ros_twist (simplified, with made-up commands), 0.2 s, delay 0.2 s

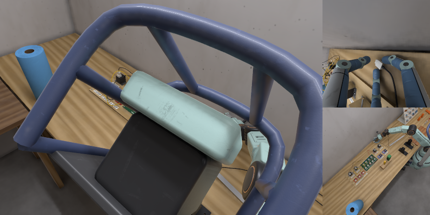R 673 375 886, 45 66 -60, -33 -50 -80, 32, tips 0 -24 146, 20 12 146, -20 12 146. Base. Camera -99 135 1679, 56 47 -69, 67 -74 4

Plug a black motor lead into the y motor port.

twist: {linear: {x: -0.002, y: -0.002, z: -0.013}, angular: {x: 0.00, y: 0.00, z: 0.00}}
gripper: {position: 0.032}
thumb: {thumb_x: 0.000, thumb_y: 0.000, thumb_z: 0.000}
index: {index_x: 0.000, index_y: 0.000, index_z: 0.000}
middle: {middle_x: 0.000, middle_y: 0.000, middle_z: 0.000}
cmd_vel: {linear: {x: 0.000, y: 0.000}, angular: {z: 0.00}}
